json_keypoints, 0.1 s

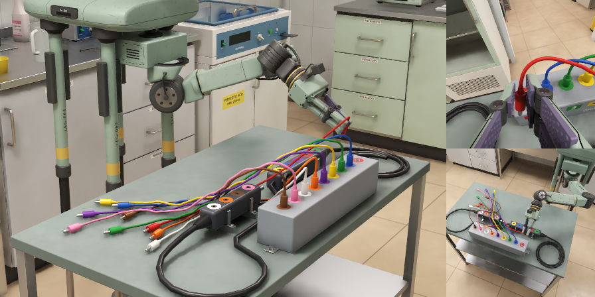R 918 -160 1024, 84 -2 -54, -14 -97 -18, 14. Base. Camera 1705 -1760 1576, -55 77 -33, 81 59 1
{"arm": {"points": [817.6, -156.9, 1089.3, 920.8, -143.2, 1027.3, 915.9, -176.6, 1021.1]}, "base": [0.0, 0.0, 0.000]}

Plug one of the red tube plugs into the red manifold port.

{"arm": {"points": [824.6, -166.6, 1069.5, 933.6, -153.8, 1020.0, 932.8, -173.8, 1017.2]}, "base": [-0.1, -0.2, 0.000]}
